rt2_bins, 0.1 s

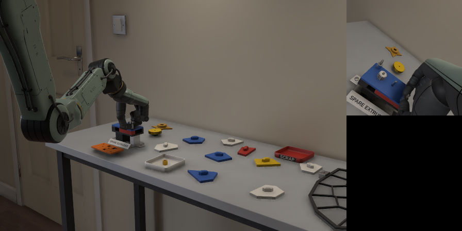R 624 227 64, 7 0 -100, 100 1 7, 0, tips 22 42 128, 24 69 130, 8 52 83, -13 49 74. Camera -401 -961 499, 70 68 -24, 69 -72 -1

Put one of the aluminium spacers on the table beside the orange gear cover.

0 128 128 132 128 128 128 255 128 128 128 128 128 128 128 128 127 128 128 127
